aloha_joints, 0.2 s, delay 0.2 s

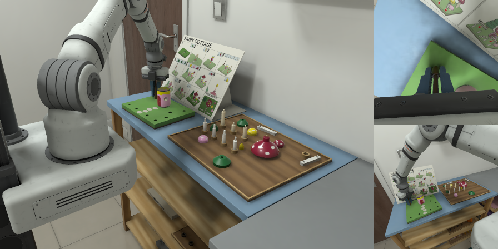R joints -43 58 74 0 48 5, 543 451 846, 0 1 -100, 62 -79 0, 15. Torso joints 537. Base. Camera -125 -709 1342, 53 73 -44, 81 -58 1
[-0.751, 1.008, 1.295, 0.004, 0.830, 0.081, 0.14, 0.537, 0.000, 0.000, 0.000]

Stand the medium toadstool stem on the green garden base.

[-0.751, 1.002, 1.295, 0.004, 0.836, 0.081, 0.26, 0.537, 0.000, 0.000, 0.000]
